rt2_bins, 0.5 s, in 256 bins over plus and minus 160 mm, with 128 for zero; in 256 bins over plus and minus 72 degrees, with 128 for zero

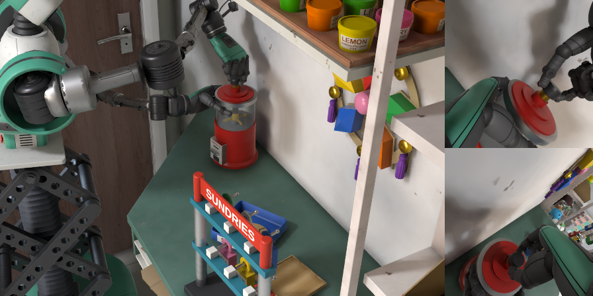R 569 -41 269, 0 1 -100, 51 -86 0, 13, tips 16 28 124, 15 67 125, 7 45 63, -10 43 56, -22 42 51. L 566 -38 192, 84 -51 -16, -52 -85 0, 96, tips 15 15 122, 20 -111 121, 4 -109 125, -13 -108 121, -29 -103 103. Base. Camera 72 -1568 1147, 24 79 -57, 96 -29 0

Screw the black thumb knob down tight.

0 129 128 128 128 128 131 214 125 113 132 126 143 132 128 128 128 128 128 128 128 128 128 128 128 128 128 128 128 2 128 128 128 128 128 128 128 128 128 128 128 128 128 128 128 128 128 128
